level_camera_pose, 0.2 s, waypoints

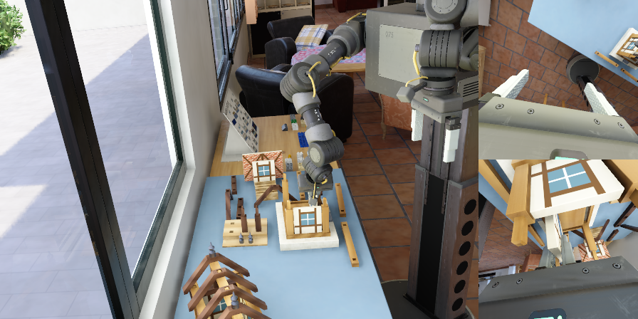R 182 825 1426, 1 81 59, -100 0 1, 12. L 376 438 927, 0 100 0, -21 0 98, 110. Base. Camera 978, -4 42 91, 100 10 0
R545706606501581559400500501012 L594610482500600500479500598110 B500500500

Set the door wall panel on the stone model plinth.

R546707606501582557400500501000
